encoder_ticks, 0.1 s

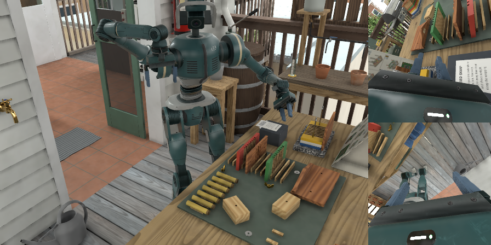R joints -10 128 33 112 -49 91 -143, 351 -300 400, 0 0 -100, 0 -100 0, 110. L joints -15 50 7 123 -122 37 -62, 472 297 157, 82 -38 -43, -56 -37 -74, 32. Torso joints 440. Base. Camera 1640 -691 920, -82 31 -47, 37 93 -3
1932,3503,2418,3320,1494,3088,419,110,1882,2619,2125,3443,660,2471,1347,32,440,0,0,2048

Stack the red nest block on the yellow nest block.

1932,3502,2418,3320,1494,3088,419,110,2011,2589,2033,3440,639,2590,1463,32,440,0,0,2048
